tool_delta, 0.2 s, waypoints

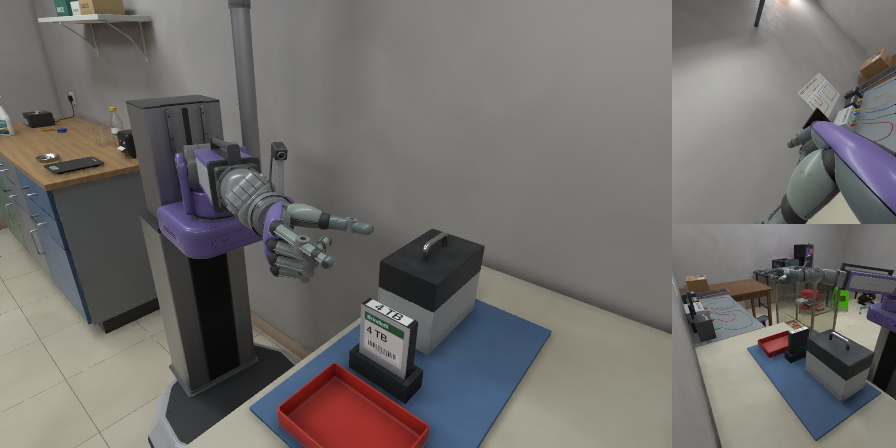R 12 216 409, 92 5 -40, -39 -10 -91, 65, tips 15 -10 122, 16 103 119, 7 37 87, -9 31 79, -18 32 71. Camera 1431, 0 42 91, 100 -1 0

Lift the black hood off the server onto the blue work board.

R508473507511483503501t500500500i500500500m500500500r500500499l500500500
